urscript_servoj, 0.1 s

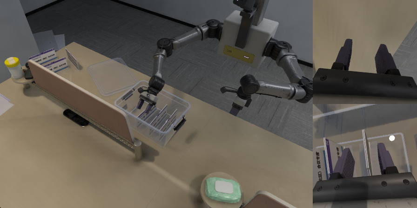R joints 80 33 -87 65 -132 46 49, 790 -273 876, 76 -2 -65, -2 -100 0, 48. L joints 91 38 -77 90 -91 94 -33, 593 191 994, 12 -11 -99, -99 -10 -11, 48. Torso joints 216. Base. Camera 1552 363 1940, -57 -40 -72, -58 81 1
servoj([1.4018, 0.5783, -1.5122, 1.1283, -2.3035, 0.7999, 0.8574]) # right
rq_move(125) # right
servoj([1.5876, 0.6634, -1.3407, 1.5701, -1.5838, 1.6474, -0.5753]) # left
rq_move(126) # left
set_torso([0.216])
set_base([0.000, 0.000, 0.0000])

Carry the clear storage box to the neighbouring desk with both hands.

servoj([1.4321, 0.5860, -1.5011, 1.1436, -2.2767, 0.8330, 0.8340]) # right
servoj([1.5742, 0.6227, -1.3247, 1.5491, -1.6319, 1.5674, -0.4314]) # left
